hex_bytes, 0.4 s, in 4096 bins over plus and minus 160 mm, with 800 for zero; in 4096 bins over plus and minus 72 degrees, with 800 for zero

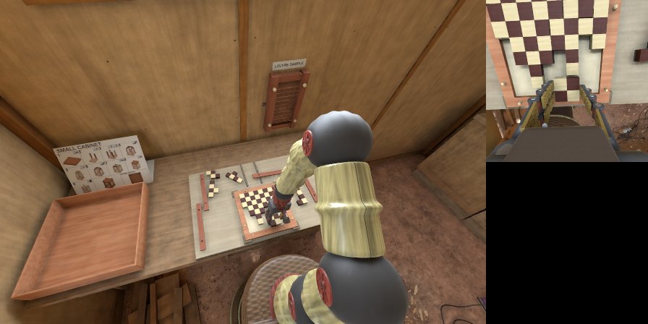R 164 901 368, 1 100 0, 97 -1 25, 54. Base. Camera 970, 0 77 63, 100 0 0

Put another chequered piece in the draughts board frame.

81C800871800800800A77800800800
